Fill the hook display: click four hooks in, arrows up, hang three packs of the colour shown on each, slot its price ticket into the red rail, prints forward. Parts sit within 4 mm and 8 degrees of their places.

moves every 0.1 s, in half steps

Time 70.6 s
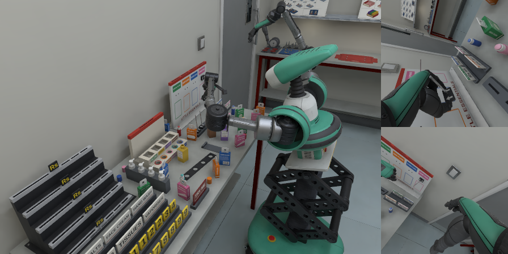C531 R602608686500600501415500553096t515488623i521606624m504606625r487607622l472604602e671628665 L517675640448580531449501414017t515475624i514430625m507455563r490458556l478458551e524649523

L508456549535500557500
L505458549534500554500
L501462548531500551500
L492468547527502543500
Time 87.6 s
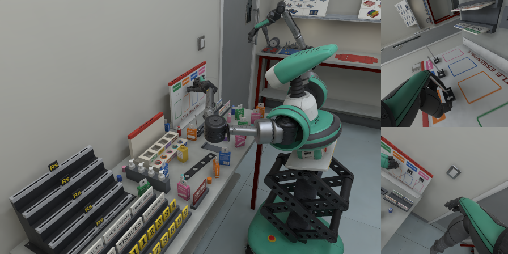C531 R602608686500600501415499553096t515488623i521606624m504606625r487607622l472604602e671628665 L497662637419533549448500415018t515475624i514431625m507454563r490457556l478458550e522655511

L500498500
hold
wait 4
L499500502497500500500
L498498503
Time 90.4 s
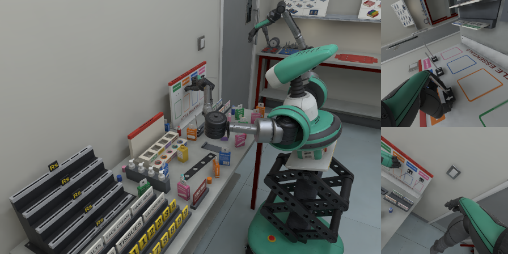C531 R603608685500600501415499553096t515488623i521606624m504606625r487607622l472604602e671628665 L494662640419535548448497415019t515476624i515431625m507454563r490457556l478458550e522653514

Lt500501500i499498500
Lt500501500i500498500
Lt500502500i500497500
Lt500506500i500495500m500501505r500501502l500501501
Lt500506500m500501506r500502506l501502505
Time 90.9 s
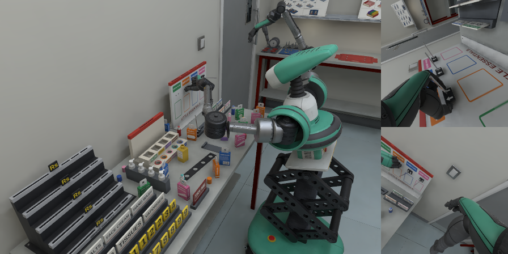C531 R603608686500600501415499553096t515488623i521606624m504606625r487607622l472604602e671628665 L494662640420535548448497415024t515480624i514426625m507455564r490457556l478458551e522653515

Lt500506500m500500506r500502504l500502504
Li501499500m499500506r500502507l501501506
L502500497t500503501i501500500m499501505
L508500493m500501504r500501505l501500504
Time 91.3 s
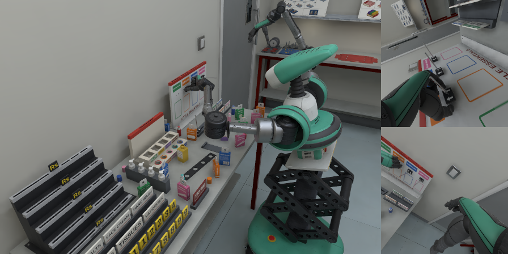C531 R603608686500600501415499553096t515488623i521606624m504606625r487607622l472604602e671628665 L494662640419535548448497415030t515484624i515424625m506456571r490460563l479461556e522653514

L516500495500500497500t500499500r500500502l500500502
L523498503496500495500t500498500
L526498509495500494500t500497500
L520498513496500492500
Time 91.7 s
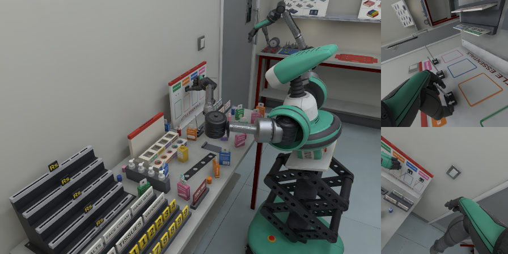C531 R602608686500600501415499553096t515488623i521606624m504606625r487607622l472604602e671628665 L498662640421538547448497415029t515484624i515424625m506456574r490460566l479461559e523652515

L513500510
L506500505
L502500501498500499500
hold
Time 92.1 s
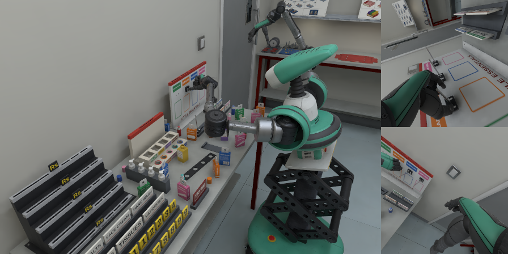C531 R602608686500600501415500553096t515488623i521606624m504606625r487607622l472604602e671628665 L499662642422541547448497415028t515483625i515424625m506456574r490460566l479461559e523652517

hold
hold
hold
L497498500502502501500
L493498502
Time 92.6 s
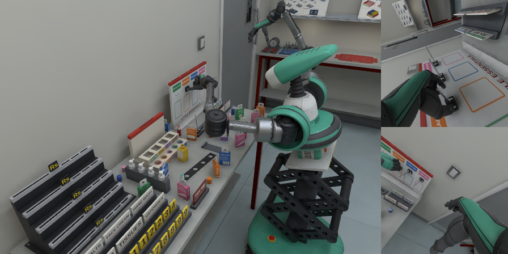C531 R602608686500600501415499553096t515488623i521606624m504606625r487607622l472604602e671628665 L499662642422541547447497415028t515482625i515424625m506456574r490460566l479461559e523652517

L490500503
L491500506
L488500506
L486502509
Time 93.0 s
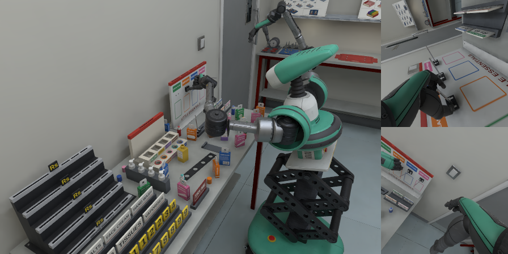C531 R603607685500600501415499553096t515488623i521606624m504606625r487607622l472604602e671628665 L498662642422540547447497415028t517483625i515424625m506456574r490460566l479461559e523652518

L483504509t497500500
L479504511
L476506512t495499499
L470508513t493498499
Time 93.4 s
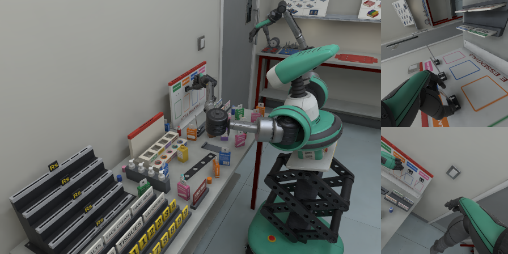C531 R604607685500600501415499553096t515488623i521606624m504606625r487607622l472604602e671628665 L498661643421540547448497415030t520485624i515424625m506456574r490460566l479461559e523652519

L469510514t491497500
L466510515t489496500
L464512515t488496501
L459514517t486495500
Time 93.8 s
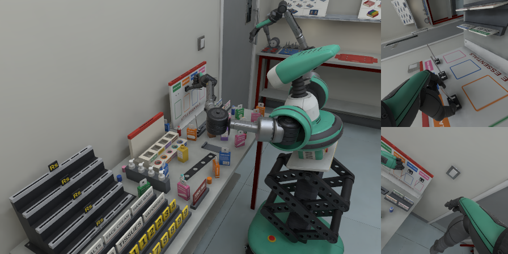C531 R604607684499600501415499553096t515488623i521606624m504606625r487607622l472604602e671628665 L498660644421540546449497414030t523485624i515424625m506456574r490460566l479461559e523651520

Lt483495500
L491510506498500499500t481494500
Lt479493500
Lt481495499
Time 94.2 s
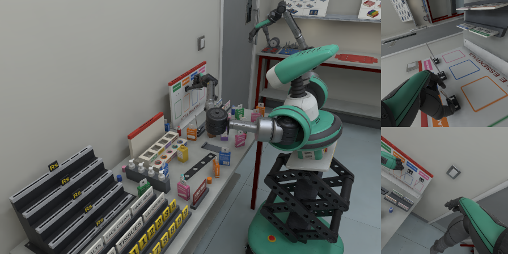C531 R603608685500600501415499553096t515488623i521606624m504606625r487607622l472604602e671628665 L498661644420542544451497413031t518486625i515424625m506456574r490460566l479461559e523651520

Lt483492498
Lt482492498
Lt482492497
L485502506500506503500t493495499i500502500
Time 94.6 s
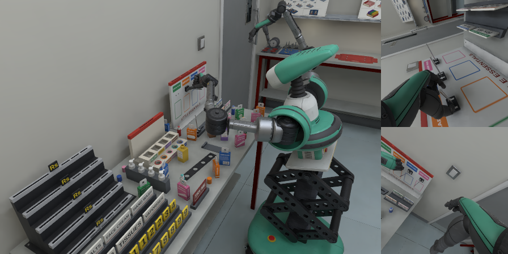C531 R603607685500600501415499553096t515488623i521606624m504606625r487607622l472604602e671628665 L498661643420542544451498413030t517485625i515424625m506456574r490460566l479461559e523652520

L490502503t497487498i501511499m500500499r500500499l500500499
L503502492500508503500t499477495i502520496m500500497r500500497l500500497
L523504480500510503500t500469492i503525493l501500497
L547504465499510502500t500504500i499492501m500500502r500500501l500500501
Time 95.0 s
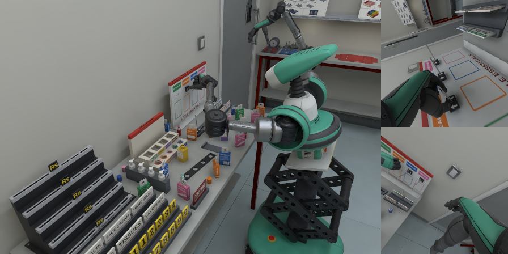C531 R602608686500600501415500553096t515488623i521606624m504606625r487607622l472604602e671628665 L499661642421540547448497415002t513467622i517443622m507456571r490460563l479461557e523652517

L570500450t502516503i498483504m500500502l500500502
L572498442496502495500t502524505m500500502
L556504437489500484500t505518503m500500501r500500501l500500501e498488456
L529506439482500474500t503505500e501476458
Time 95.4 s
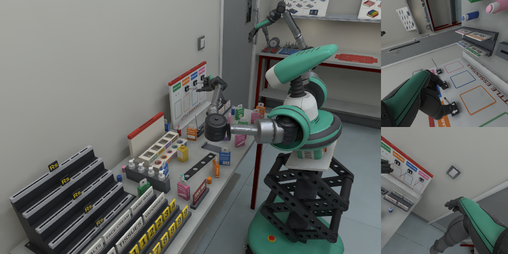C531 R603608686500600501415499553096t515488623i521606624m504606625r487607622l472604602e671628665 L512661633423543548446497416026t514483625i515427626m507456574r490460565l478461559e522652508

L501514443473500462500t500497500
L480518444469500451500t500494499
L468524443466500446500
L462526444466500446500
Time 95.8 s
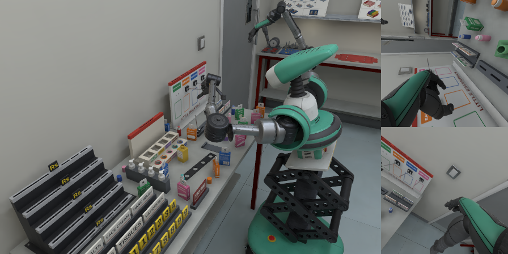C531 R603608686500600501415499553096t515488623i521606624m504606625r487607622l472604602e671628665 L511666618443574535445497417025t516481624i515426626m507456574r490460566l478461559e523649502

L461528445464498445500t499499500
L461526445464498445500
L461526445466500446500
L462530448466500446500
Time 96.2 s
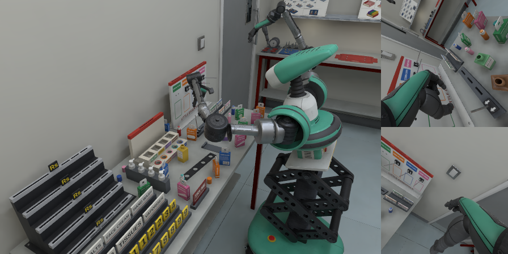C531 R602608686500600501415499553096t515488623i521606624m504606625r487607622l472604602e671628665 L504673606476596514445499417024t515480624i515426626m507456574r490460566l478461559e522651506

L463536452466498449500e501502546
L469542459469498454500e502504544
L477552467475498463500
L487562480480500470500
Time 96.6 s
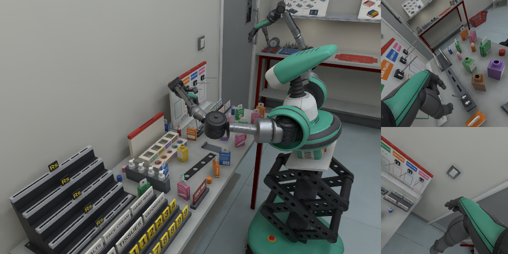C531 R602608686500600501415500553096t515488623i521606624m504606625r487607622l472604602e671628665 L499682597510599494445500416024t515480624i515426626m507456574r490460566l478461559e522653514

L495570494484500478500
L500572500488500483500
L502568501490500487500
L500556500492500491500
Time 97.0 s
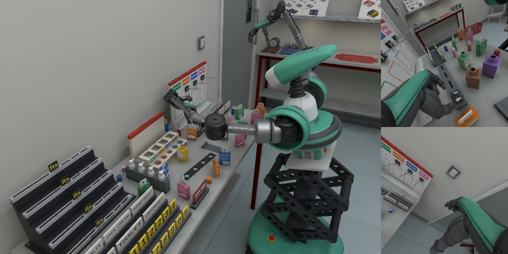C531 R602608686500600501415499553096t515488623i521606624m504606625r487607622l472604602e671628665 L499696595524596485445500416024t515480624i515426626m507456574r490460566l478461559e523659521

L500536500495500494500
L500520500
hold
hold
